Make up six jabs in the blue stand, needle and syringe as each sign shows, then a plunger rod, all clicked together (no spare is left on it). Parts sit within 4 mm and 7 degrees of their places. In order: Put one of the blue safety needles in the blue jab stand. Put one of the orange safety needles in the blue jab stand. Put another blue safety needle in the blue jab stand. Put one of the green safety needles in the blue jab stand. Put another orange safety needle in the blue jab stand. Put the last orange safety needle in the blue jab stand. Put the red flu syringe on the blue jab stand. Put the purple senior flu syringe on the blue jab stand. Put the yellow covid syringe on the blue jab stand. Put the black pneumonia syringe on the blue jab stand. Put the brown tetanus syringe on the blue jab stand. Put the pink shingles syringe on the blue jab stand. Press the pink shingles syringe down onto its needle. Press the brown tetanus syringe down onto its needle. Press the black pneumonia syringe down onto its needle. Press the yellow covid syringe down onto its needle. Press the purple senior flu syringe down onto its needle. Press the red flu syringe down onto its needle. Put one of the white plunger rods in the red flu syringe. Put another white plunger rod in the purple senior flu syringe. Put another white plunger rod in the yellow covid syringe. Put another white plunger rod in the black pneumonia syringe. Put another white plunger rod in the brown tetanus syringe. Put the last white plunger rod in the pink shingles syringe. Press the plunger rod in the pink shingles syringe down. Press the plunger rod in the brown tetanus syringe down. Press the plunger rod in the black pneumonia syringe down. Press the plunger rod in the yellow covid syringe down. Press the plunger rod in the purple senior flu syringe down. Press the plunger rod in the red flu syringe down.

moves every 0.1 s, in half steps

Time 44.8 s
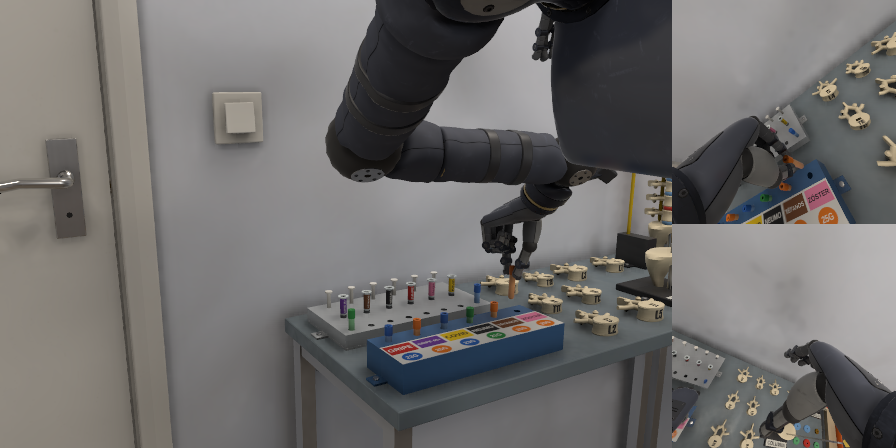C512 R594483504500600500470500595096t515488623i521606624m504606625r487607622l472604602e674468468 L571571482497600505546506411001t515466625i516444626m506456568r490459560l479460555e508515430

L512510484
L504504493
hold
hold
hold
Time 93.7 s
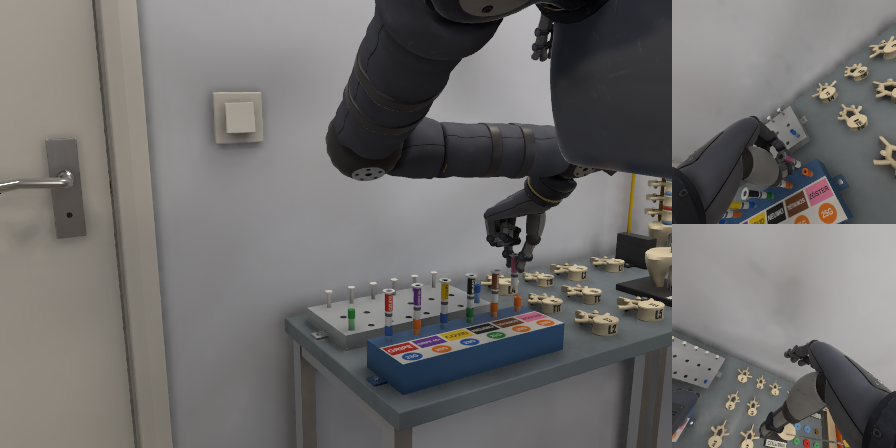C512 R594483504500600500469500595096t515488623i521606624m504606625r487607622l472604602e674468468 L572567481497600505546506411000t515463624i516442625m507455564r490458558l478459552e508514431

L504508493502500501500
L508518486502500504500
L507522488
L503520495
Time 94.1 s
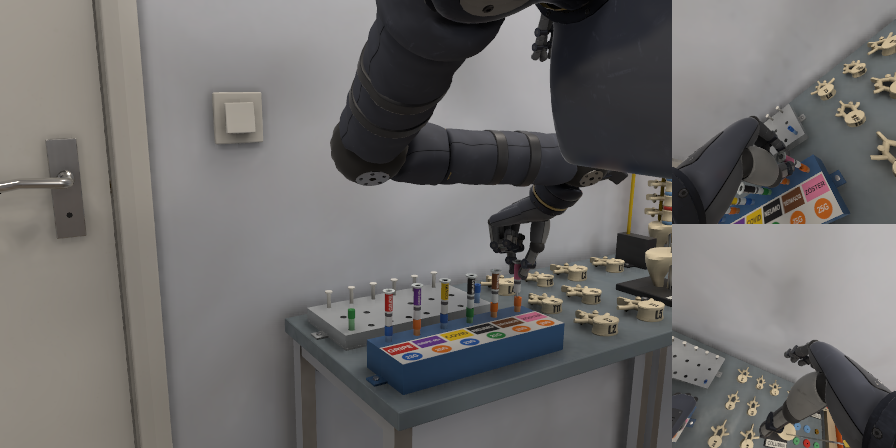C512 R594483504500600500469500595096t515488623i521606624m504606625r487607622l472604602e674468468 L573570479495600506546507411000t515463624i516442625m507455564r490458558l478459552e510516430

hold
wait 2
L500502500t500496499i501504499
Lt500499500i500501500
L500502500t500502500i500498500
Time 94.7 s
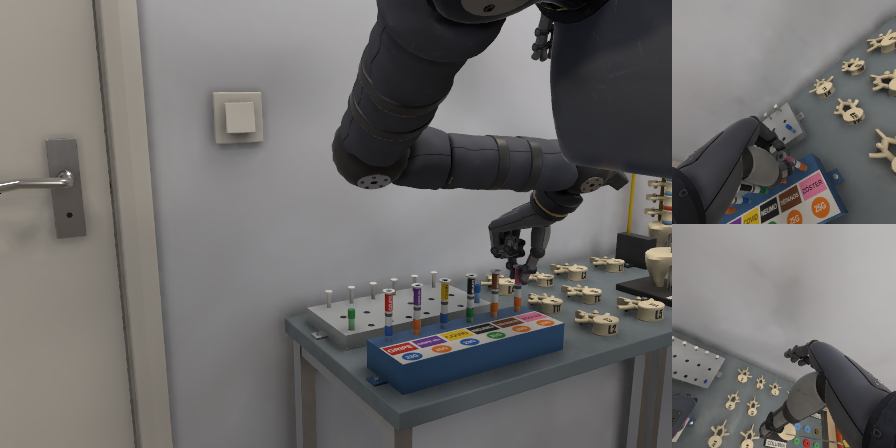C512 R594483504500600500469500595096t515488623i521606624m504606625r487607622l472604602e674468468 L573572479496600506546507411000t515464624i516441625m507455564r490458558l478459552e510517429

Lt500503500i499497500
Lt500504500i499496500
Lt500509500i499492500m500500502r500500502l500500502
Lt500509500m500501505r500501504l500500503
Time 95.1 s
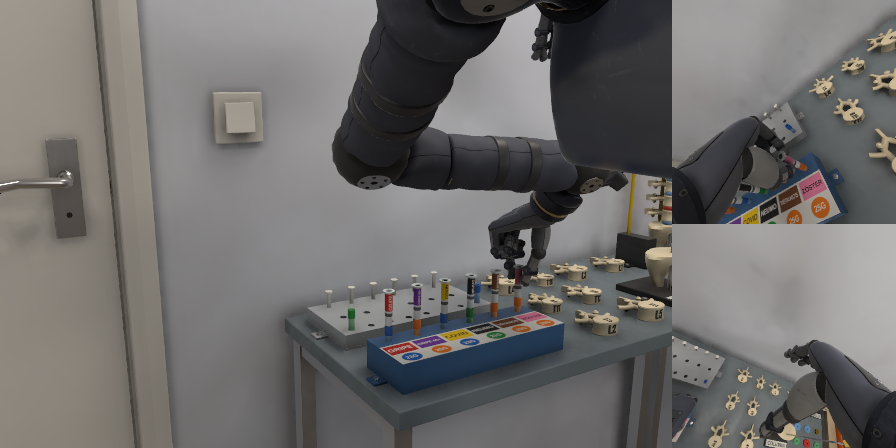C512 R594483505500600500469500595096t515488623i521606624m504606625r487607622l472604602e674468468 L573572479496600506546507411007t515468625i515437625m507455565r490458558l478459553e510517429

Lm500500505l500501503
Lt500503500m499499504r500500504l500500503
Lm499499503r500499503l500500502
L499494502r500500502l500500502
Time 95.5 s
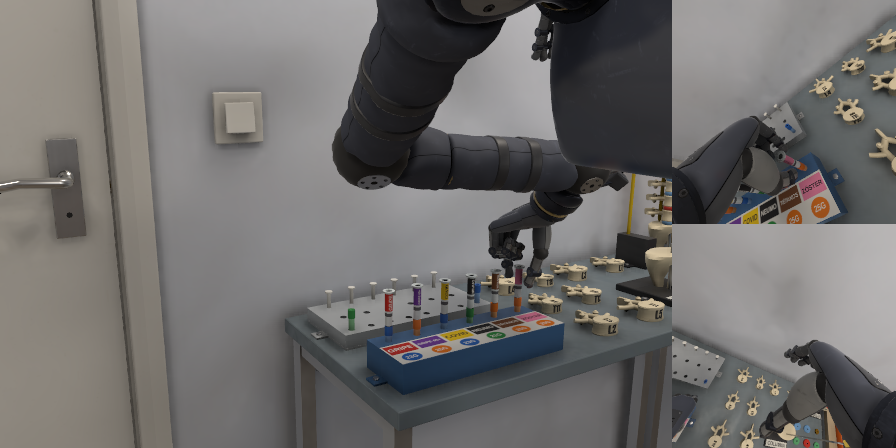C512 R594483504500600500470500595096t515488623i521606624m504606625r487607622l472604602e674468468 L573572479496600506546507411016t515475625i515432625m506455570r490459563l478459556e510517429

L498484503m500500502r500500502
L498472503503500502500m500500502
L498460499511500505500l501500501
L501458494517500506500m500500502r500501501
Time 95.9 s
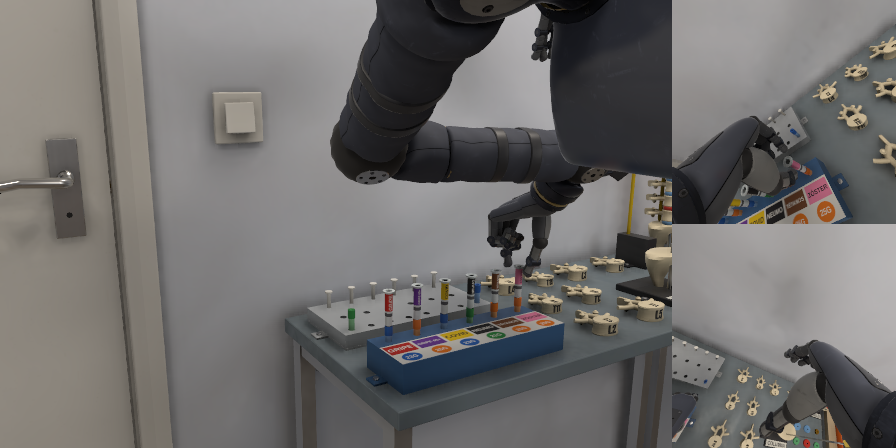C512 R594483505500600500469500595096t515488623i521606624m504606625r487607622l472604602e674468468 L573567480494599510545511412016t515475625i515431625m506456572r490459565l478460558e509515430

L500468488519500507500l501501501e502488508
L502482489515500507500m500501501r500501501e503490507
L501494494m500501501
L501500498502500501500l500501501
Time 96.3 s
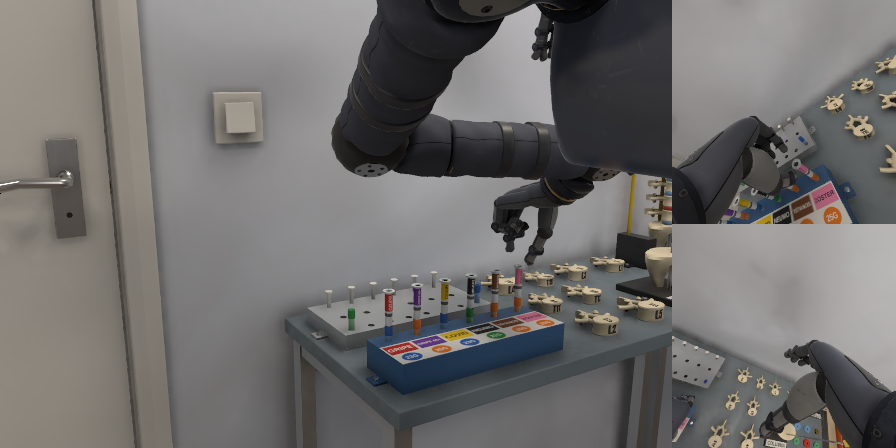C512 R594483504500600500469500595096t515488623i521606624m504606625r487607622l472604602e674468468 L573562479490597520545522413016t515475625i515432625m506456574r490460566l479461559e510513432

hold
hold
Lt504498500i500497500m500500501
Lt528486498i499478499m499500514r500500505l500500501
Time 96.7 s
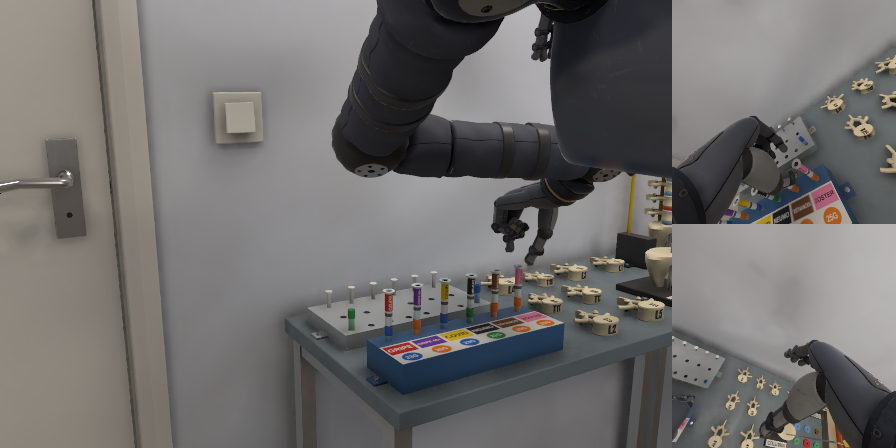C512 R594483504500600500469500595096t515488623i521606624m504606625r487607622l472604602e674468468 L573562479490597520545523413016t517474625i515430625m506457575r490460566l479461560e510513432

Lt547466485i501451491m497471546r498490535l500500514
Lt547448469i510436477m496418544r494448554l492477540
Lt522440457i509452477m498398516r493404531l481434536
Lt497451462i508476484m501421487r494410502l481422514
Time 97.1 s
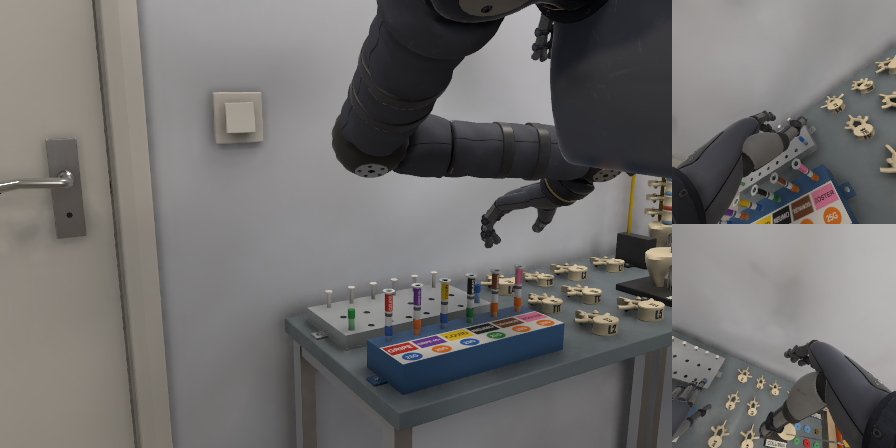C512 R594483505500600500469500595096t515488623i521606624m504606625r487607622l472604602e674468468 L573562479490597520545522413034t571416589i523365605m503370620r483391620l466422605e510513431

Lt490472477i505491492r498443478l488442490
Lt493491494i502500500m501493494l497478487
Lt498507506i495521517m500521512r500502501l500496496
Lt493521513i491555527m499568515r503549520l502516509
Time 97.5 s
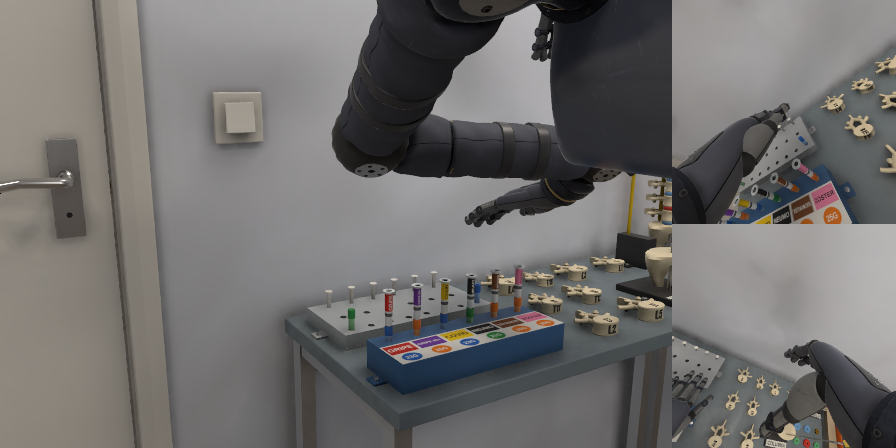C512 R594483504500600500470500595096t515488623i521606624m504606625r487607622l472604602e674468468 L573562479490597520545523413019t561402580i522371611m504365616r482362605l460384591e510513431

Lt481534512i492579521m501596482r506591500l511558508
Lt469543502i498570507m502578455r507590462l516575480
Lt471537493i501542497m503537454r505553450l514558461
Lt479525492i501516497m501508477l509523464
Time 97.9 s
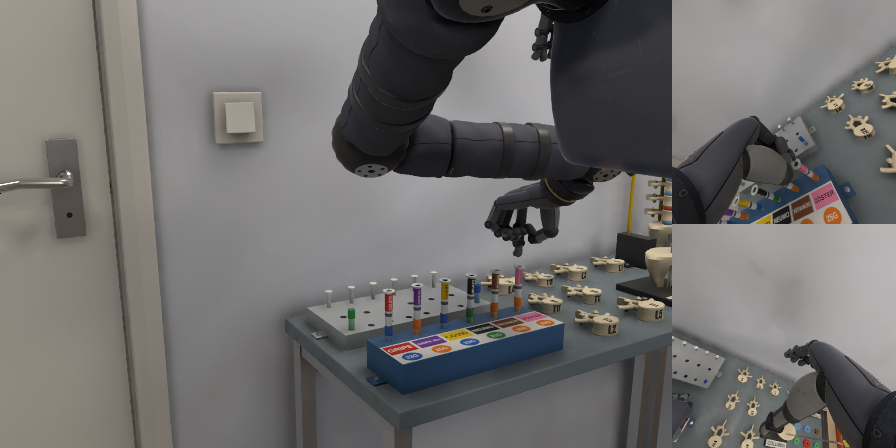C512 R594483504500600500469500595096t515488623i521606624m504606625r487607622l472604602e674468468 L573562479490597520545522413000t532443586i517447626m506455582r490459580l474459578e510513431

Lt490512497i500504499m500501492
Lt495502497i500503499r500500494l501500494
L498502499t498501499l500499496
L498510499
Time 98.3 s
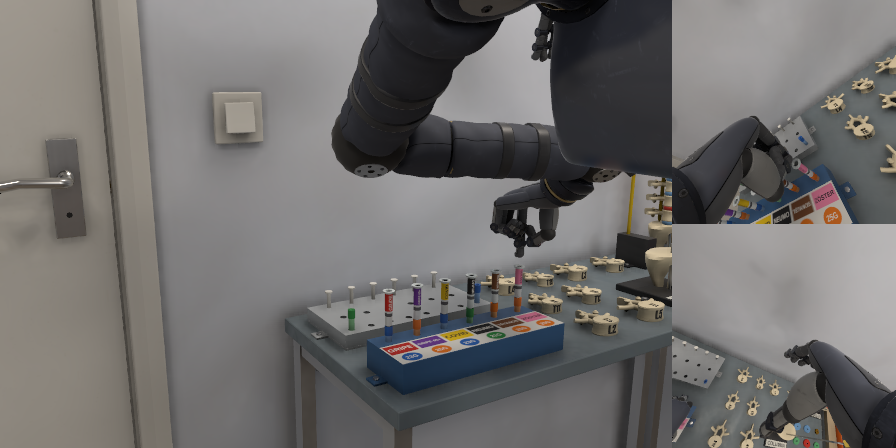C512 R594483505500600500469500595096t515488623i521606624m504606625r487607622l472604602e674468468 L573562479490597520545523413000t522455581i517452625m506456574r490460567l478462561e510513431

L500516500t499501499
L500520500
L501524498
L500530493
